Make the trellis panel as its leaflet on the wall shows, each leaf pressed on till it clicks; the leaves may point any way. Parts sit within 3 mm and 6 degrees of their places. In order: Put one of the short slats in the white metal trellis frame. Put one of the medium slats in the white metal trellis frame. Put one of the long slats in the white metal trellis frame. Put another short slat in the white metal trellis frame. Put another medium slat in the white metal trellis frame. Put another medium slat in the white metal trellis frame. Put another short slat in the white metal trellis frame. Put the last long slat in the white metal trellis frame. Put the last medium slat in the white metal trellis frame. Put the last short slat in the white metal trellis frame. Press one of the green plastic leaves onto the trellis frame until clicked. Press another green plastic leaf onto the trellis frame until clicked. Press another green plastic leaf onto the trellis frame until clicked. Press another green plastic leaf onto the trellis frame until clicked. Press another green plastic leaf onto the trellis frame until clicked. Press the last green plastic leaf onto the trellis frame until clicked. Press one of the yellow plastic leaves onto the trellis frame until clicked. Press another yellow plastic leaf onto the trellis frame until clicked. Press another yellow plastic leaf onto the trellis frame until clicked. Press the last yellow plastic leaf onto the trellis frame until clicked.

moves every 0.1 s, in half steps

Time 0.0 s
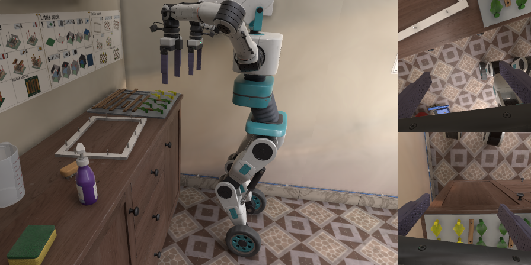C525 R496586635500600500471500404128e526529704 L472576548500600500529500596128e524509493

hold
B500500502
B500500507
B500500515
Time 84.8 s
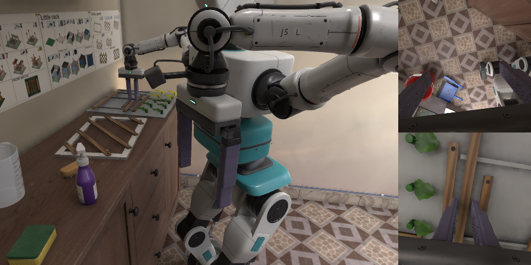C525 R413625615500600500401500513025e484537599 L503576358500600500450500587128e578509358

R500520500
R500516500
hold
hold
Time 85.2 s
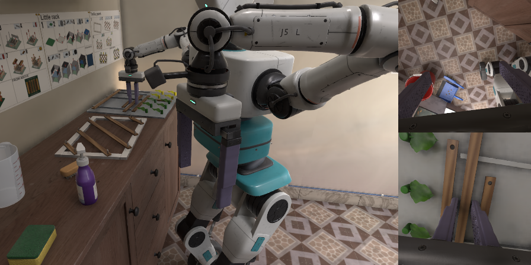C525 R413628615500600500401500513025e483537599 L503576358500600500450500587128e578509358

hold
R500500500500500500475
hold
hold
hold
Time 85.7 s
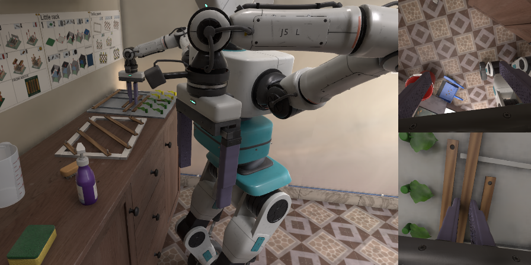C525 R413628615500600500401500513017e483537599 L503576358500600500450500587128e578509358

hold
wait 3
R500484500
R499464498
R498442486500504500500e513492500
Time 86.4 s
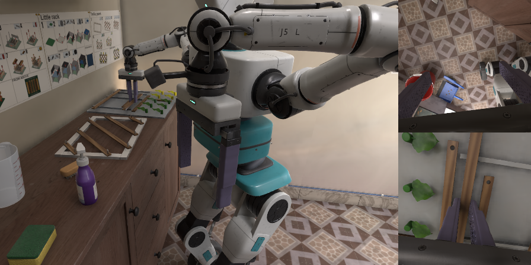C525 R413626615500600500401500513017e484536599 L503576358500600500450500587128e578508358

R495432465500508500500e513490500
R489448437500514500500
R484472413499520498500
R480488399499524498500
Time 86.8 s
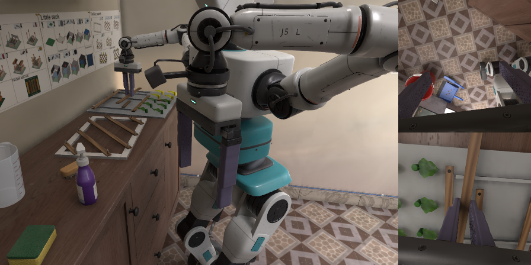C525 R411614605500600501402499521017e485534599 L503576358500600500450500587128e578508358

R479494397498528501500
R481496396498530501500
R481496396497532499500
R481500396499532498500
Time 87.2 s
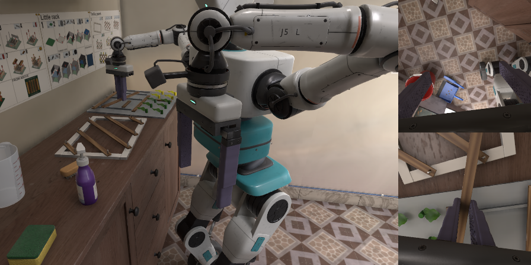C525 R406612580500600500410500544017e478535598 L503576358500600500450500587128e578509358

R480504399500532500500e452532491
R482508398498530501500
R480508399498528501500
R481510405500524500500
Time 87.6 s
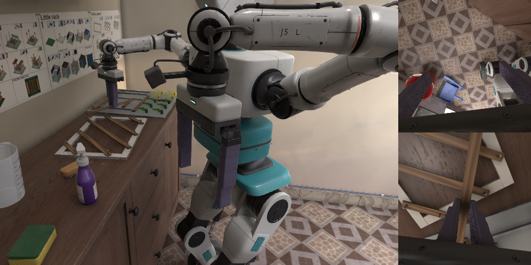C525 R402614558500600500422500563017e467542595 L503576358500600500450500587128e578508358

R482512414500520500500
R487510433498514501500
R493506457498510501500
R496502478
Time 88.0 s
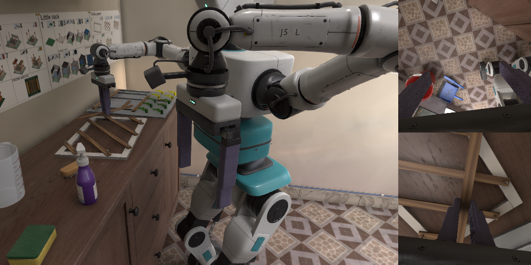C525 R399615543500600500430500572017e457550590 L503576358500600500450500587128e578509358

hold
R499500498
R500500500
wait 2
R500512500
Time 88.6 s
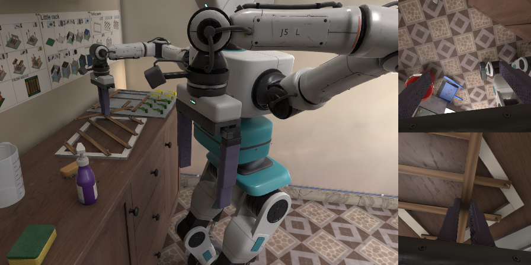C525 R398616542500600500431500572017e457550590 L503576358500600500450500587128e578509358

R500526500
R500536500
R500538500
R500536500
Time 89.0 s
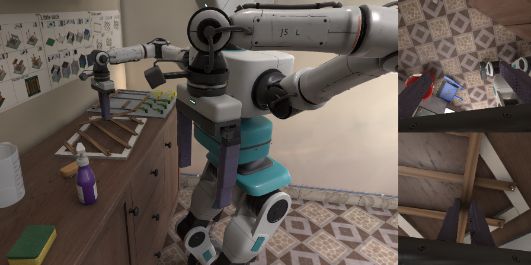C525 R399623542500600500431500572017e456551590 L503576358500600500450500587128e578509358

R500530500
R500522500
R500518500
R500510500
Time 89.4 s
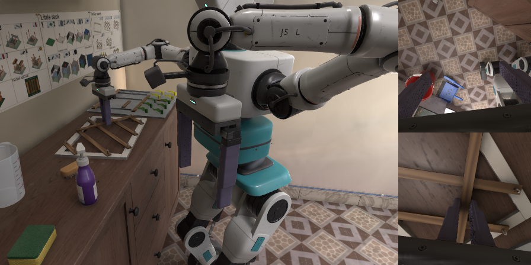C525 R399628542500600500431500572017e456551590 L503576358500600500450500587128e578509358

hold
hold
R500502500500500500510
R500502500500500500508
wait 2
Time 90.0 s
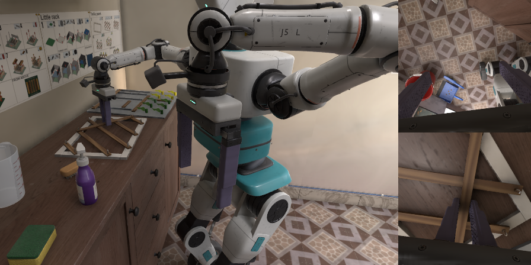C525 R399628542500600500431500572027e456551590 L503576358500600500450500587128e578509358

hold
hold
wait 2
R500484500
R501464502
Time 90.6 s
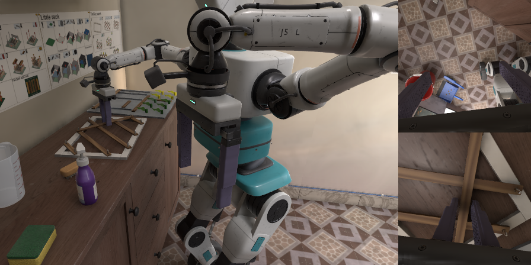C525 R399627542500600500431500572025e456551590 L503576358500600500450500587128e578509358

R500442513500498500500
R502430532500494500500
R504446562500486500500
R507472587500478500500
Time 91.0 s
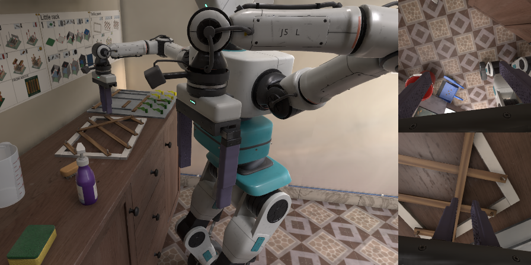C525 R399615549499600500427500568025e461546592 L503576357500600500450500587128e578509358

R507488600501474497500
R506492603501470497500e545474517
R506496603500468500500e542480514
R506498603501466502500
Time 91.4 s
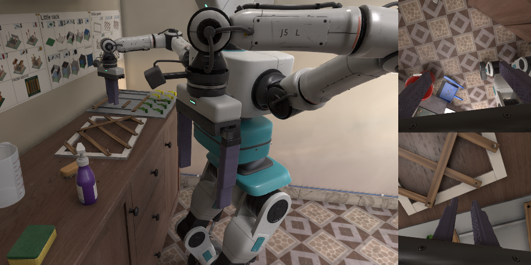C525 R401613571500600500414500551025e471540596 L503576358500600500450500587128e578509358

R506500603500466500500
R506502603502466499500
R506508603502468499500
R505512601500470500500
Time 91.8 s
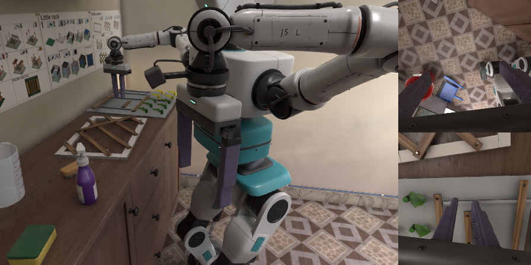C525 R402613594500600500404501528025e476537597 L503576358500600500450500587128e578509358

R505514597501474502500
R505516588503478501500
R503512565503484501500
R501508541502490499500
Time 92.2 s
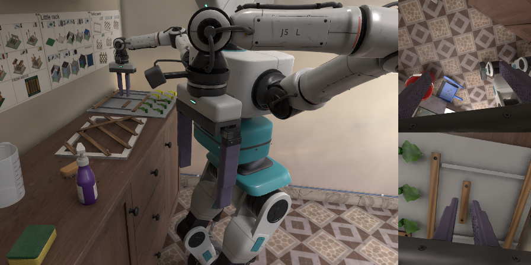C525 R403616612500600500401500512025e476538597 L503576358500600500450500587128e578509358

R501504522
R502502508500498500500
hold
hold
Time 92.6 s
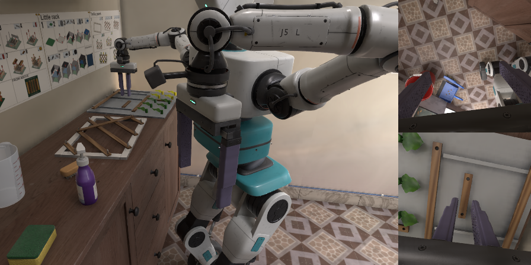C525 R404617615500600499400500510025e475538597 L503576358500600500450500587128e578509358

hold
hold
R500512500
R500526500500502500500
R498536501
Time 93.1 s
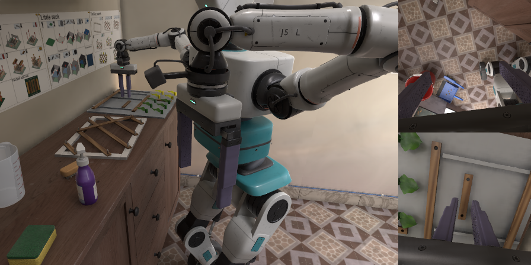C525 R404620615500600500401500510025e475538597 L503576358500600500450500587128e578509358

R498538501
R500534500
R500530500
R500524500
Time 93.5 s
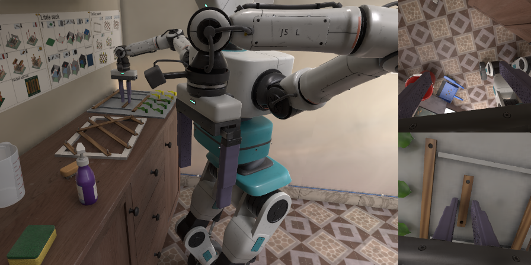C525 R403627615500600500401500511025e473540597 L503576358500600500450500587128e578509358

R500518500
R500508500
hold
hold
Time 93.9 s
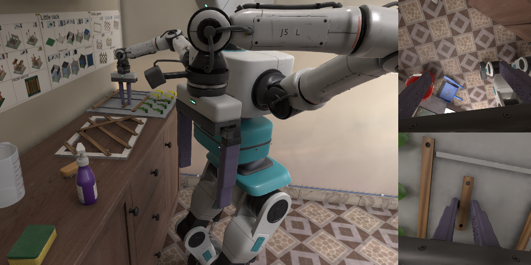C525 R403629615500600500401500510025e473540597 L503576358500600500450500587128e578509358

R501500502500502500475
hold
hold
hold
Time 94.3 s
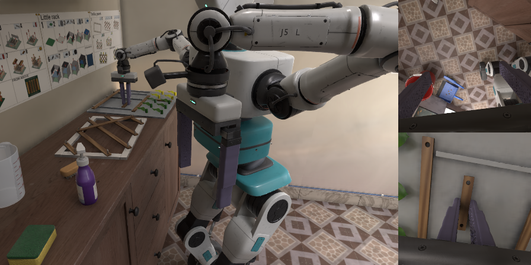C525 R404629615500600500401500511017e473540597 L503576358500600500450500587128e578509358

hold
hold
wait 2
R500484500e508504503
R499462498
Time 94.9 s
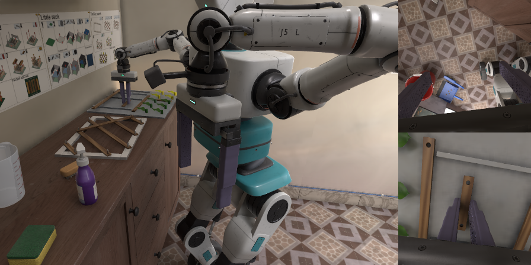C525 R403628615500600500401500511017e473541597 L503576358500600500450500587128e578509358

R496438486500502500500
R491426471502506499500
R482442442500516500500
R472472414500526500500
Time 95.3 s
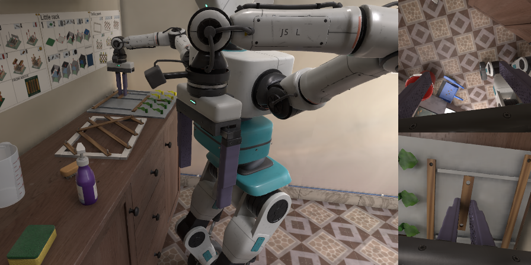C525 R401615609500600500402500517017e475538597 L503576357500600500450500587128e578509358

R468490402500532500500
R468496402499536498500
R470498406498538501500
R469500409498538501500
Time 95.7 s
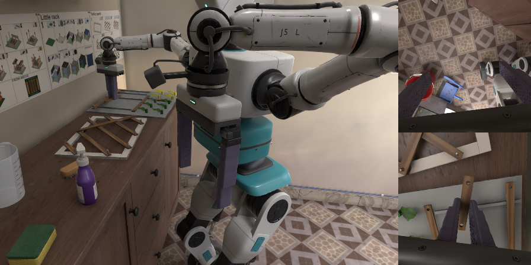C525 R394613588500600501409500542017e469541595 L503576358500600500450500587128e578509358

R469502409498536501500
R471506408500536500500
R471508408500534500500
R472506414500528500500
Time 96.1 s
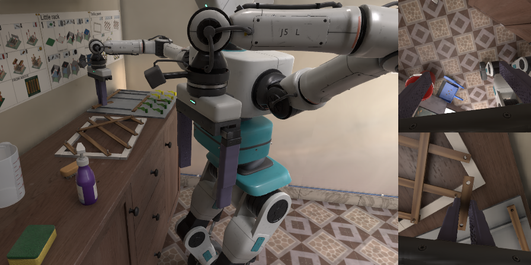C525 R387614566500600500425500567017e459548591 L503576358500600500450500587128e578509358

R479504435498518501500
R485502458498512501500
R492500477
hold
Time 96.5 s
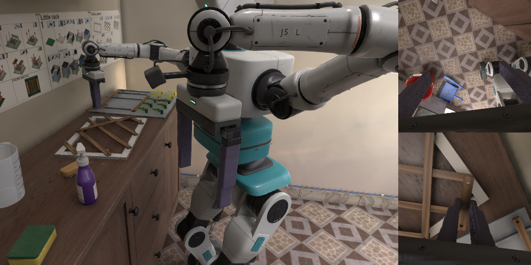C525 R384615557500600500431500572017e453553587 L503576358500600500450500587128e578509358

R499502498
hold
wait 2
R503512501
R503526503499500503500
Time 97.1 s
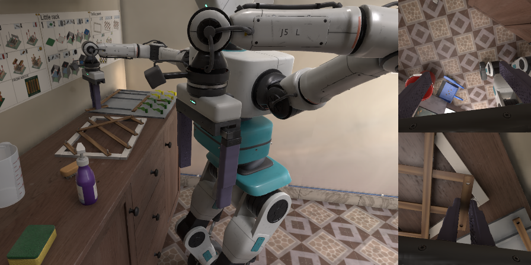C525 R384615557500600500431500572017e453553587 L503576358500600500450500587128e578509358

R501536502497500503500
R500538500
R500536500
R500530500
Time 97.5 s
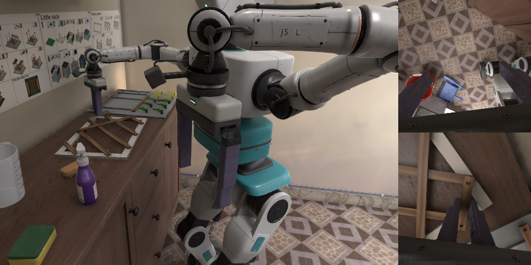C525 R384624558499600499431500572017e454553588 L503576358500600500450500587128e578509358

R500524500
R501518502
R501510502
hold
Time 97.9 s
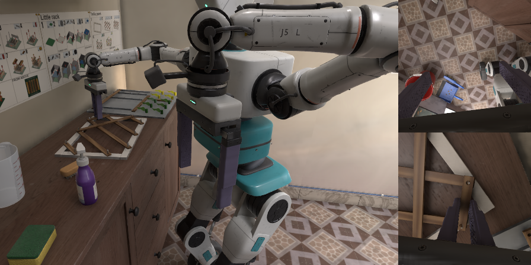C525 R384627558498600498431500572017e454553588 L503576357500600500450500587128e578509358

hold
R500504500500500500510
hold
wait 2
R501504502
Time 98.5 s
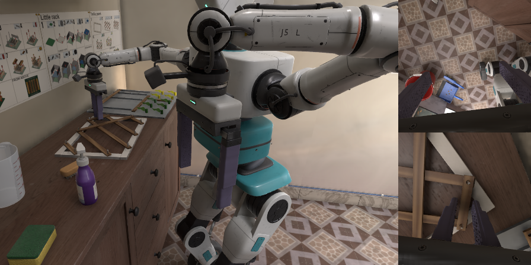C525 R384628558499600499431500572027e454554588 L503576358500600500450500587128e578509358

R500500500
hold
hold
hold
R500484500
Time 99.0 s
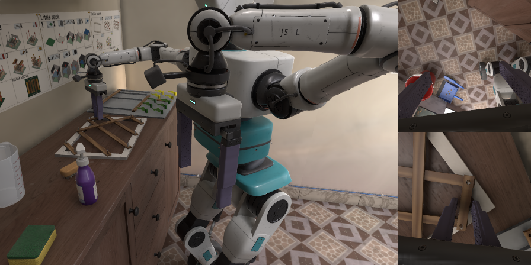C525 R384628558499600499431500572027e454553588 L503576358500600500450500587128e578509358

R499464503
R496442515501496502500
R491434533503490503500
R484452556505480506500
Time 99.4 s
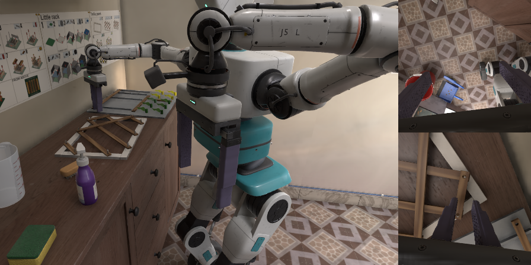C525 R383617561497600500428498570027e455551589 L503576358500600500450500587128e578509358

R477480574509472509500
R475494580509468511500
R476498573509468511500
R479498569509468511500
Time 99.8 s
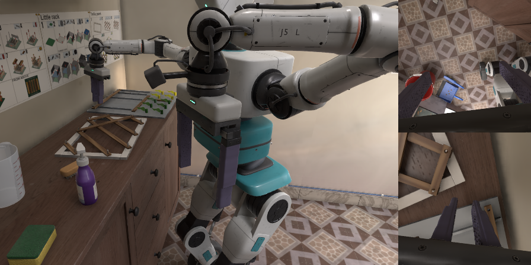C525 R378614577489599504415489551027e459548591 L503576358500600500450500587128e578509358

R478500567508468512500
R476502568508468514500e521494512
R476504568507468515500e518494510
R476504568504468514500
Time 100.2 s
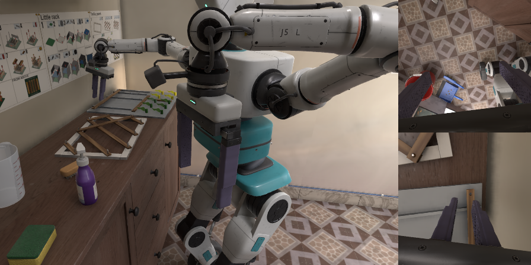C525 R373614592479598505407478528027e463546593 L503576358500600500450500587128e578509358

R478506567505472511500
R480506553504480509500
R486504537503488505500
R494502520
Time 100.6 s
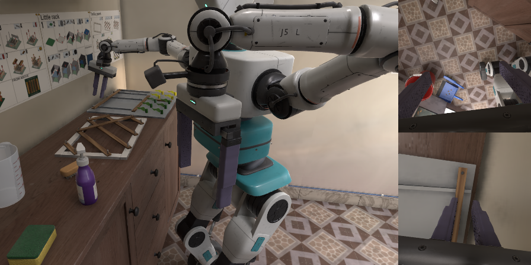C525 R370615604472596504405471513027e463545593 L503576358500600500450500587128e578509358

R499502507501498502500
hold
R500500500
hold
hold
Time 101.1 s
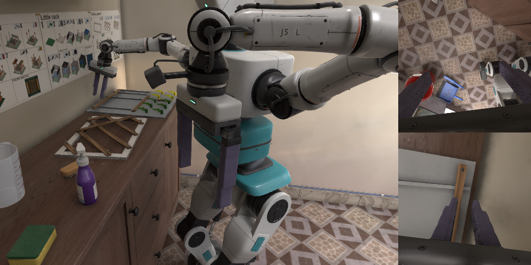C525 R369616605471596504405471512027e463545594 L503576358500600500450500587128e578509358

R503500516
R505504535
R507508554
R508510565
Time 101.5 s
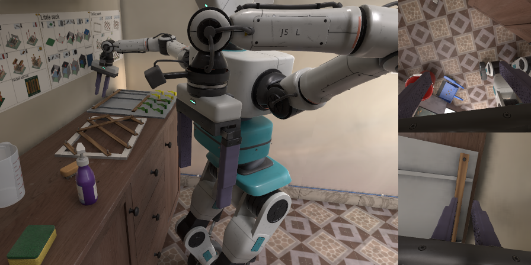C525 R370616610471596504405471512027e463546593 L503576358500600500450500587128e578509358

R509510567500502500500
R507512563
R507514558
R507516549
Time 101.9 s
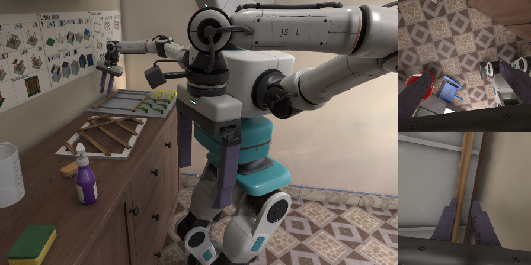C525 R372619625471596504405471512027e460548592 L503576358500600500450500587128e578509358

R506520541500502500500
R503524531
R500526515
R501526506
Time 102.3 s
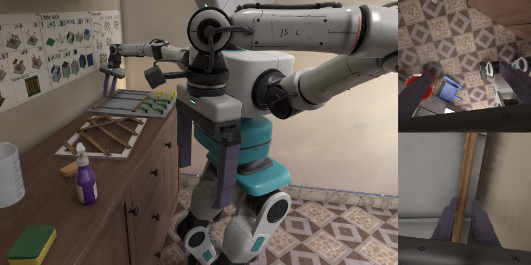C525 R373624632471596503405471513027e456552590 L503576358500600500450500587128e578509358

R501524502
R501518502
hold
R500502500
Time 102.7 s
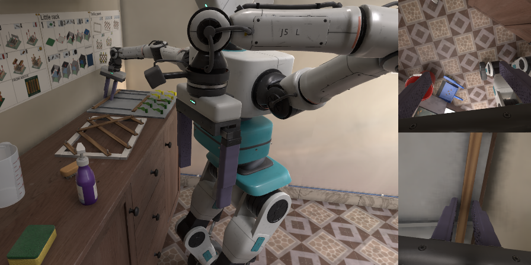C525 R373628632471596504405471513027e456553589 L503576358500600500450500587128e578509358

hold
R499500498500500500473
hold
hold
R501500502
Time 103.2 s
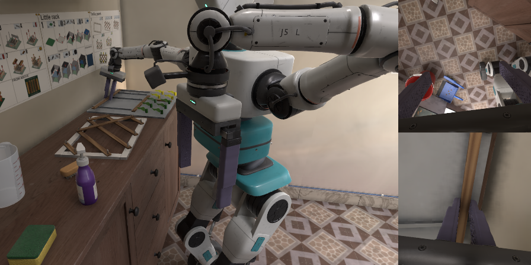C525 R373628632471596504405471513017e456553589 L503576358500600500450500587128e578509358

hold
hold
hold
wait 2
R500482500
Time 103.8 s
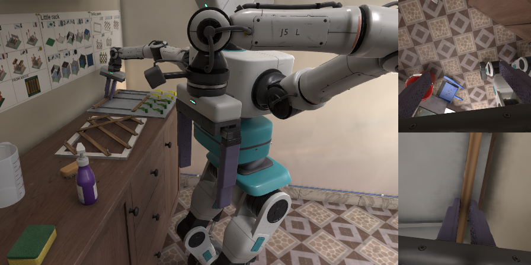C525 R373628632471596504405471513017e455553589 L503576358500600500450500587128e578509358

R500460496
R508440479500502500500
R513432457500506500500
R521448431500508500500
